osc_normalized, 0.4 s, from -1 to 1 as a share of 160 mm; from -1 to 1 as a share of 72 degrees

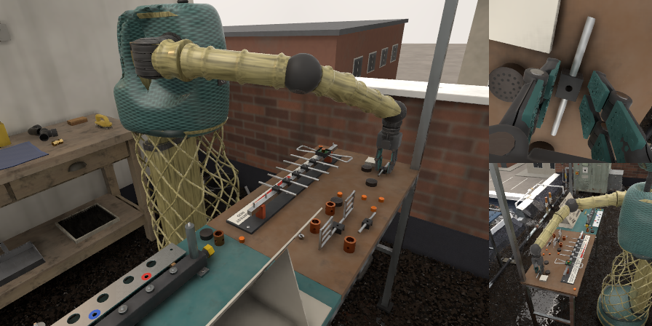R 827 221 31, 0 0 -100, 99 -17 0, 35. Base. Camera 888 -1019 616, -46 77 -44, 87 49 -5

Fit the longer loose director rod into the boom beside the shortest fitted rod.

[0.001, 0.000, -0.003, 0.000, 0.000, 0.000, 0.75, 0.000, 0.000, 0.000]
